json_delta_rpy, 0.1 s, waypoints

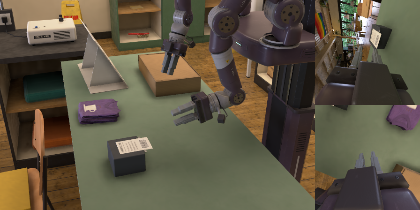R 371 -105 213, 35 24 -91, 56 -83 -1, 22. L 412 179 158, 97 5 -25, -25 -1 -97, 31. Base. Camera 731 1293 815, -20 -86 -47, -97 23 -1

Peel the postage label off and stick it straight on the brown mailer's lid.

{"right": {"position": {"x": 0.0, "y": 0.2, "z": -6.7}, "rotation": {"roll": -0.4, "pitch": -0.2, "yaw": 0.5}}, "left": {"position": {"x": -0.3, "y": -0.3, "z": -6.7}, "rotation": {"roll": -0.4, "pitch": 0.5, "yaw": -0.5}}, "base": {"forward": -0.7, "left": 0.1, "turn_left": 0.0}}
